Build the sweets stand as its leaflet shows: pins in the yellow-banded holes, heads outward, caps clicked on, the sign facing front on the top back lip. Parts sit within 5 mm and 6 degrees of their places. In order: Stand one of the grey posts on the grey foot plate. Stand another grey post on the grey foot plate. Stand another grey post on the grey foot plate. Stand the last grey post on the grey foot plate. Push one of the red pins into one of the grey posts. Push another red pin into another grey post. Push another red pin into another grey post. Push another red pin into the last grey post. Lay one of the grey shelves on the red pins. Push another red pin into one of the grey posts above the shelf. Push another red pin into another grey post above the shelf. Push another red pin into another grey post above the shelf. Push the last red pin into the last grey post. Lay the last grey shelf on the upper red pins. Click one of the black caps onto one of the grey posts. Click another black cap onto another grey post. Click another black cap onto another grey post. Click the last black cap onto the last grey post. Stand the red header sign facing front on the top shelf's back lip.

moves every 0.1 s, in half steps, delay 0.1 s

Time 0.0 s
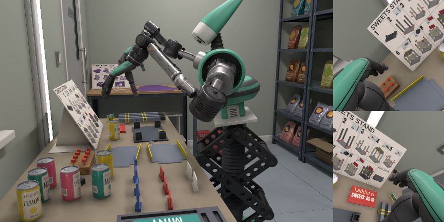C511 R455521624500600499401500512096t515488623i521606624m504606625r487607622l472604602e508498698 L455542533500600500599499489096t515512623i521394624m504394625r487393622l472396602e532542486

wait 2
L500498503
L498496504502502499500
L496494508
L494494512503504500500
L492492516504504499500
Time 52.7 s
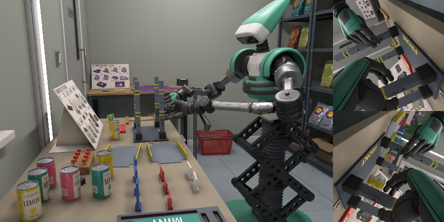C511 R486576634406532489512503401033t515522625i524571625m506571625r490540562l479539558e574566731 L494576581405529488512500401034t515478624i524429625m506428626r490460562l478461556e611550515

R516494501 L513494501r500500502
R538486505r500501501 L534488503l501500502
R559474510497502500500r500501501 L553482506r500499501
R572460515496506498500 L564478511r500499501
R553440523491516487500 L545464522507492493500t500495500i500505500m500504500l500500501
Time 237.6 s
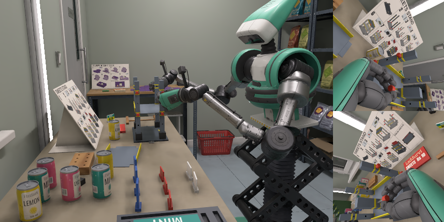C511 R485545645506501400410542495004t516538624i524559625m507554625r490543556l478542551e584567691 L496546569481499598589458517005t516464624i525443626m507445625r490458557l478459552e591577486

hold
hold
hold
R502500489 L500498507
R503500480t501507498i499494498 L499498513
R504500478t500503499i499498499m500499500 L497500517
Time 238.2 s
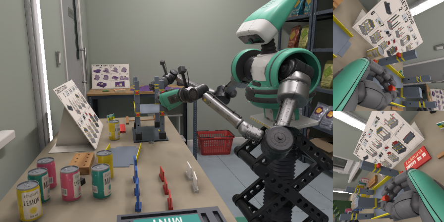C511 R485545644506501400409542495004t516538624i524559625m507554625r490543556l478542551e584567691 L495546570481499598589458517005t516464624i525443626m507445625r490458557l478459552e591577487

R503498480t500499500i500501500m500501500 L497500517t501493498i498506498m500501500
R501498487t500499500i500501500m500502500 L499500516t500498499i499502499m500501500
Rt500498500i500501500m500503500 L499500513t500501500i500499500m500499500
Rt500498500i500502500m500503500 Lt500501500i500499500
R501500502t500494500i500505500m500508500r500499501l500499501 Lt500502500i500498500m500497500
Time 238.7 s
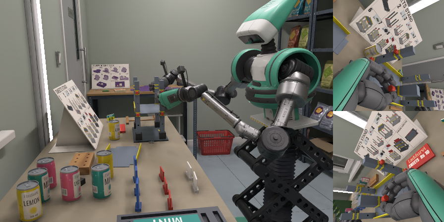C511 R485545640506501400410542495008t516536625i524562626m506556625r490543556l478542551e584568691 L495546574481499598589458517007t515466624i524442626m507445625r490458557l478459552e589578490

R497500512m500508500r500500503l500500503 Lt500502500i500498500m500497500
R492502523t499496500i499502500m500505500r500498506l500499504 L500498497t500505500i500493500m500493500r500501501l500500501
R483506522i499499500r500499503l501498506 L498500484i500494499m500493500r500501504l500501504
R479508512r500497504 L496504473t500502500i499497499l500501503
R482508498r500498503l500500502 L487508478l501502503
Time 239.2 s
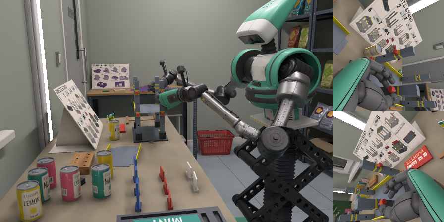C511 R483546643506501400410542495020t515530625i524566626m507564625r490541561l478541556e583567691 L495546573481499598589458517018t515470624i524436626m507438625r490459558l478459553e589578489

R487506492r500499503l500500502 L480510492r500502504l501501503
R495502489r500500502 L483506507l501501503
R500500490 L493502515r500501503
R501500492r500501501l501499501 Lr500500502l500500502
Rr500501501
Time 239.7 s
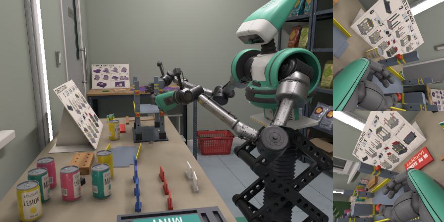C511 R481547642506501400410542495020t515530625i523565626m507564625r490539565l478540559e580567690 L491548572481499598589458516020t515471624i524435625m507436625r490461564l479461558e588577490

R501498502 L500500497r500499501
R500498507 L500500493r500499501
R499500516 L502498486
R497500520 L503498480
R496498522 L504498475
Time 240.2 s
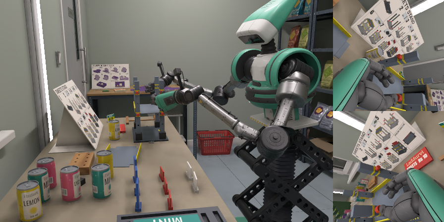C511 R481547643506501400410542495020t515530625i523565626m507564625r490540566l479539560e580567690 L492548570481499598589457517020t515471624i524435625m507436625r490460566l478461559e589577489

R496498522 L505498477
R499500516 L504500485
hold
hold
hold
